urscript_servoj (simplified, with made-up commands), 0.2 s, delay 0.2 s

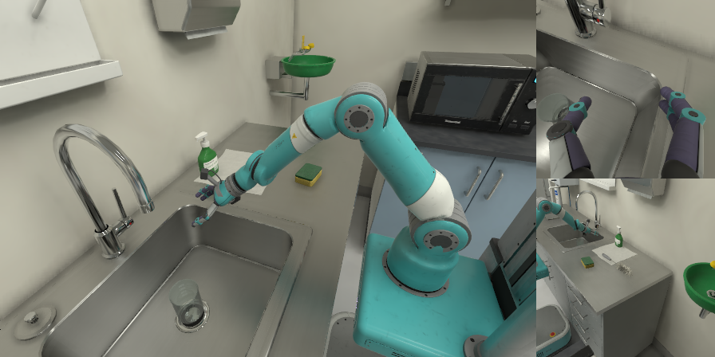R joints -1 34 103 115 21 -56, 629 75 960, 76 29 -59, 42 -90 11, 88, tips 0 -52 122, 10 50 123, -10 51 123. Torso joints 524. Camera 235 493 1429, 33 -76 -57, -92 -38 -2
servoj([-0.0256, 0.5984, 1.7910, 2.0048, 0.3611, -0.9740])
rq_move(44)
set_thumb([0.000, -0.052, 0.122])
set_index([0.010, 0.050, 0.123])
set_middle([-0.010, 0.051, 0.123])
set_torso([0.524])

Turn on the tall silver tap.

servoj([-0.0668, 0.6267, 1.6968, 2.1099, 0.3798, -1.0113])
rq_move(112)
set_thumb([0.000, -0.037, 0.122])
set_index([0.010, 0.036, 0.123])
set_middle([-0.010, 0.035, 0.123])
